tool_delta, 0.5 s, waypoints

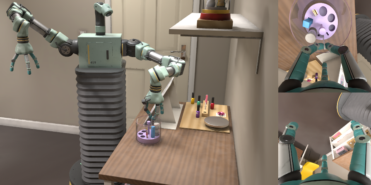R -631 401 1629, 0 100 0, 100 0 0, 142, tips 0 -82 147, 71 41 147, -71 41 147. L 78 612 1451, -5 100 7, -99 -6 16, 50, tips 0 8 147, 7 -5 146, -71 -41 146. Base. Camera 730, 0 31 95, 100 -1 0

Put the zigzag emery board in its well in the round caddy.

R500500500500500500500 L502500514500500500485t500496498i493508495m500500500
